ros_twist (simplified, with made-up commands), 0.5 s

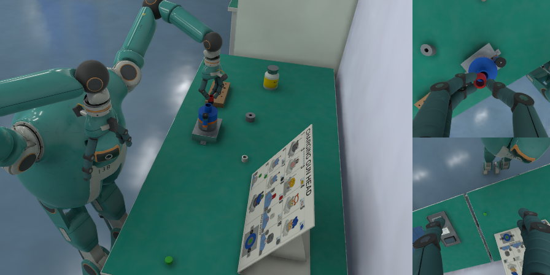R 322 -187 395, 0 0 -100, 0 100 0, 126, tips 0 -75 146, 12 74 147, -12 74 147. L 285 466 196, 1 -1 -100, -39 -92 0, 14, tips 0 16 145, 12 -16 146, -12 -15 146. Base. Camera 867 -711 1067, -35 69 -64, 88 47 3

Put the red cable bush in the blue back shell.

right_twist: {linear: {x: 0.000, y: 0.000, z: 0.000}, angular: {x: 0.00, y: 0.00, z: 0.00}}
right_gripper: {position: 0.126}
right_thumb: {thumb_x: 0.000, thumb_y: 0.000, thumb_z: 0.000}
right_index: {index_x: 0.000, index_y: 0.000, index_z: 0.000}
right_middle: {middle_x: 0.000, middle_y: 0.000, middle_z: 0.000}
left_twist: {linear: {x: -0.013, y: -0.008, z: -0.028}, angular: {x: 0.00, y: 0.00, z: 0.00}}
left_gripper: {position: 0.000}
left_thumb: {thumb_x: 0.000, thumb_y: 0.000, thumb_z: 0.000}
left_index: {index_x: 0.000, index_y: 0.000, index_z: 0.000}
left_middle: {middle_x: 0.000, middle_y: 0.000, middle_z: 0.000}
cmd_vel: {linear: {x: 0.000, y: 0.000}, angular: {z: 0.000}}
